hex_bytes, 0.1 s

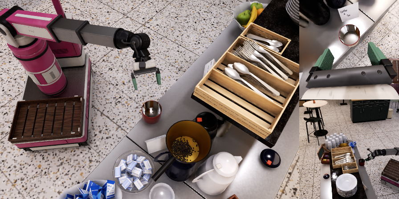R -13 795 576, 17 72 -67, -97 1 -24, 94. Camera 950, 0 85 53, 100 0 0

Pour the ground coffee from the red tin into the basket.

800800800800800800000
